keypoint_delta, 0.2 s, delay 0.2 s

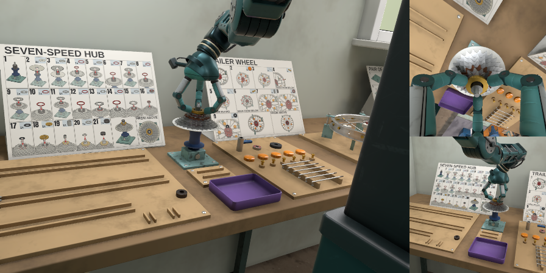R 7 235 902, 1 100 0, 85 -1 52, 39, tips 0 -29 136, 24 14 136, -23 13 136. Base. Camera 367, 4 32 95, 99 -11 0

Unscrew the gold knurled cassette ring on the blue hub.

R501499499487500551508501446t500498501i503502501m496502501 B500500500
